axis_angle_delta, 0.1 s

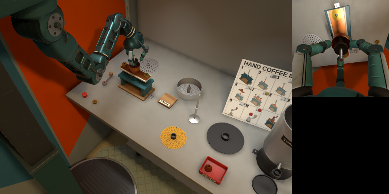R 510 90 969, 1 0 -100, -82 58 0, 49, tips 0 -33 152, 29 17 152, -28 16 152. Base. Camera -157 -611 1774, 48 45 -75, 67 -74 -2

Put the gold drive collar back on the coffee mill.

position: 0.0 0.0 1.8; rotation: 0.00 0.00 1.00 0.5; gripper: 5.0; thumb: 0.0 0.0 0.0; index: 0.0 0.0 0.0; middle: 0.0 0.1 0.0
base: 0.0 0.0 0.0
